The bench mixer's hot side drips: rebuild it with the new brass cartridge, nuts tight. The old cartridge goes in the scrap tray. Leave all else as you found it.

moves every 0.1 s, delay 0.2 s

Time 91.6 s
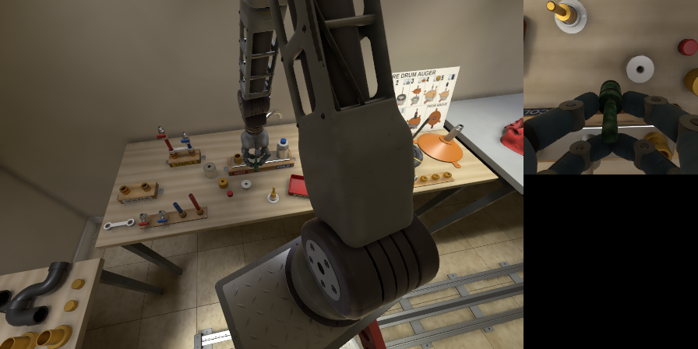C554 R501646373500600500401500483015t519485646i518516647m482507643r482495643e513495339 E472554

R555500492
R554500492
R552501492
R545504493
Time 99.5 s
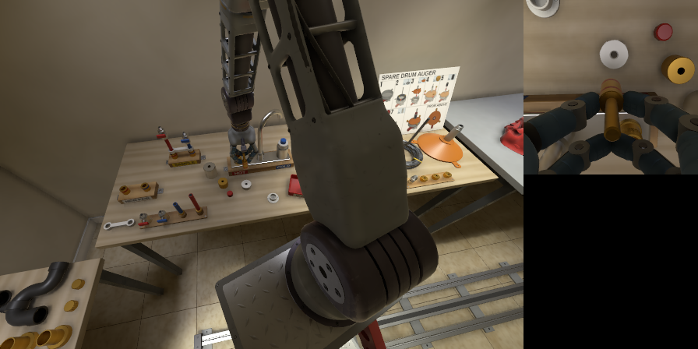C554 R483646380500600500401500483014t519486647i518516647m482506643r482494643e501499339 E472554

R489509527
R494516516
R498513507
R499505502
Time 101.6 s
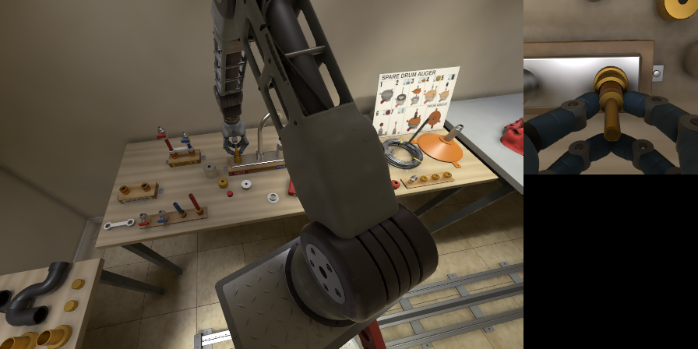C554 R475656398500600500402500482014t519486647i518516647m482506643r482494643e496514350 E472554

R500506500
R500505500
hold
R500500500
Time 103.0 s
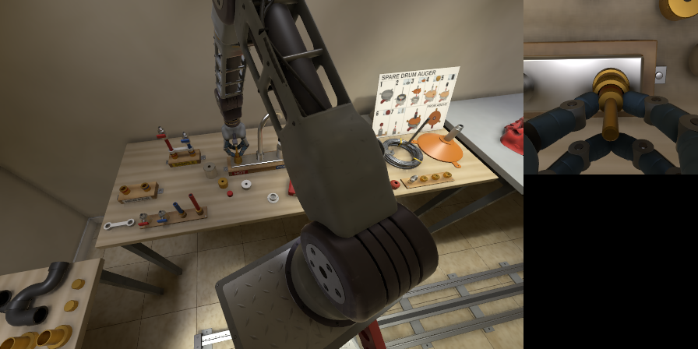C554 R475659398500600500402500482015t519485647i518516647m482506644r482493644e496516351 E472554

R500498500500501500500t500499500i500501500m500501500r500499500
R500487500t500497500i500503500m500503500r500497500
R500473500t500493499i500507499m500509501r500491501
R500460499t500491499i500509499m500514502r500486502
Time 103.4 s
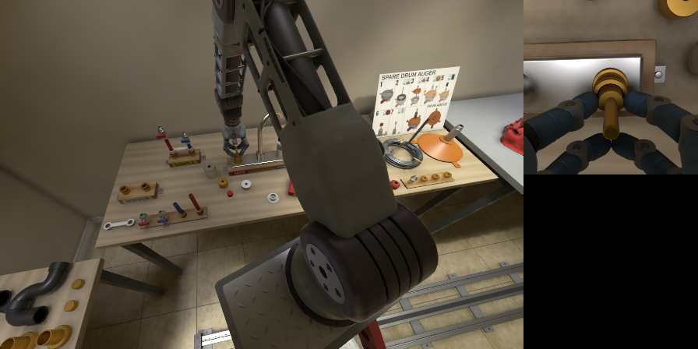C554 R475658398500600500401500484019t519483647i518518647m482508644r482492644e496516351 E472554

R499457498t500492499i500508499m500515502r500485502
R497465491500499500500t500495500i500504500m500512502r500489502
R493478483t500498500r500493501
R487490471
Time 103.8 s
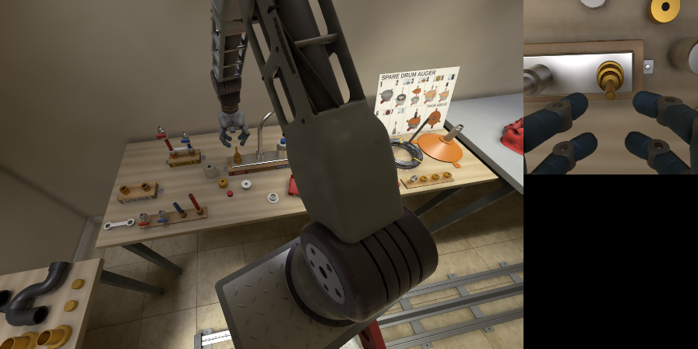C554 R474641397500600500401500484038t519473646i518527646m482523646r482477646e499504342 E472554

R484500462
R482509460m500501500r500499500
R482517463
R483526468
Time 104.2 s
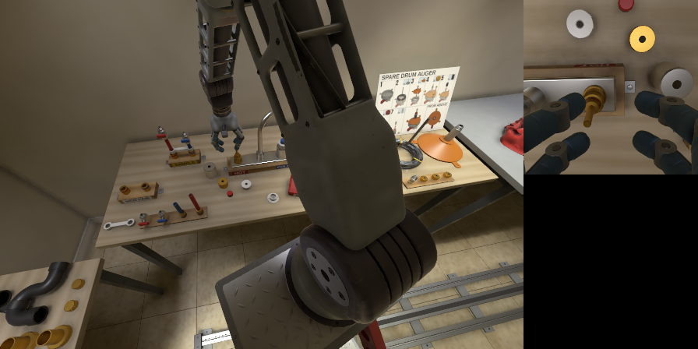C554 R469639384500600500401500483038t519473646i518527646m482526647r482474646e497499337 E472554

R485533473
R488541480
R491544486500499501500
R495541492
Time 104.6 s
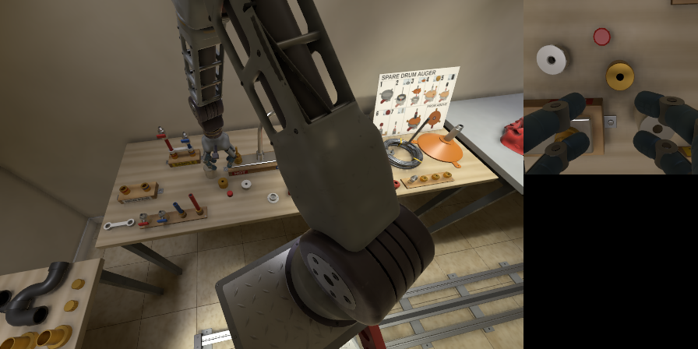C554 R462650372500600500401500483038t519473646i518527646m482527647r482473646e488502335 E472554

R498532497
R500518500500500500500
hold
R500500500
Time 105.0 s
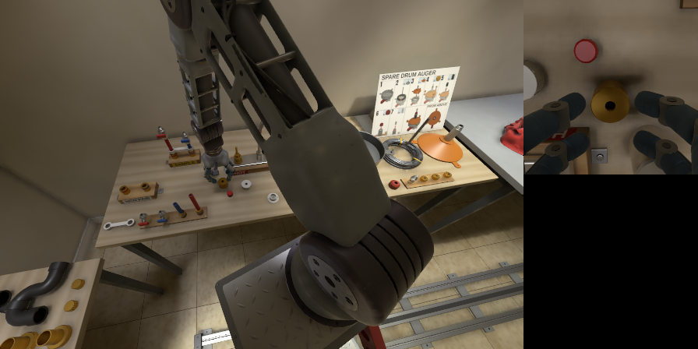C554 R460667369500600500402500482038t519473646i518527646m482527647r482473646e480515341 E472554

hold
R500502500
R501511500
R501520500
R500523500
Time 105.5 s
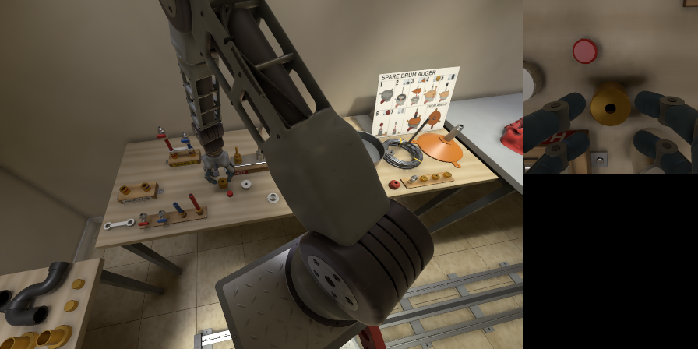C554 R460667369500600500402500482038t519473646i518527646m482527647r482473646e480515341 E472554

R499519501
R499512501
hold
hold
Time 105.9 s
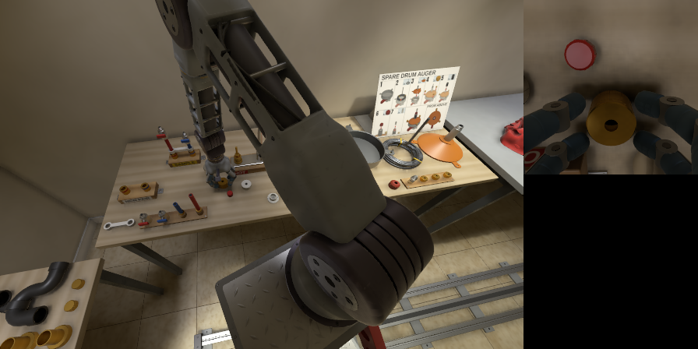C554 R460675369500600500402500482038t519473646i518527646m482527647r482473646e478522344 E472554

hold
R501500499t500501500i500499500m500498500r500501500
Rt500505500i500495500m500495500r500505500
R501500500500499500500t500508500i500492500m500491500r500508500
Rt500511500i500489500m500489500r500511500
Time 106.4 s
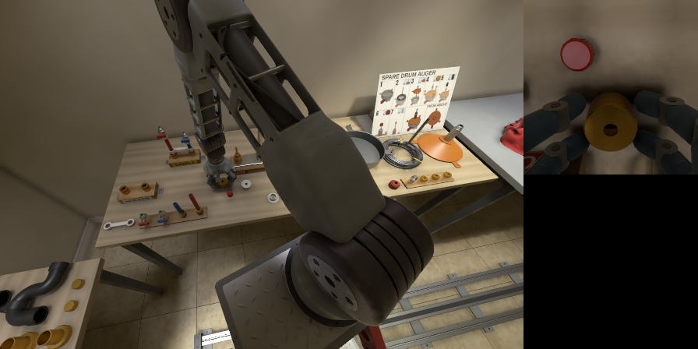C554 R460676369500600500402500482038t519473646i518527646m482527647r482473646e478523344 E472554

Rt500511500i500489500m500489500r500511500
R500500500500499500500t500504499i500494498m500494498r500506498
Rt500508496i500486494m500486494r500513494
R500499500t500514492i500478489m500478488r500521489
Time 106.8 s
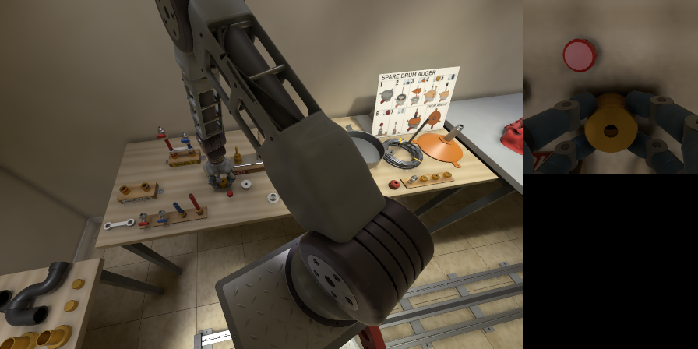C554 R460676369500600500402500481021t519482648i518519647m482518648r482482647e478523344 E472554

R500489500i500479491m500479490
R500477500i500481491r500520491
R500464500t499513495i500481492m500481492
R500454501500498500500t499508497i500488495m500488495r500513495
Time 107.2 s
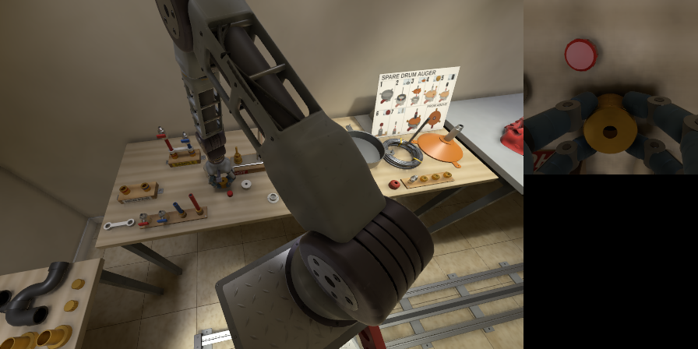C554 R460675369500600500402500481018t519483645i518517646m482516645r482483645e478522344 E472554

R503449504500492500500t499509496i500486494m500486494r500515494
R505451508500485500500t499511495i500483493m500483493r500517493
R509456514499476499500t499513495i500481492m500480492r500519492
R512460520499468499500
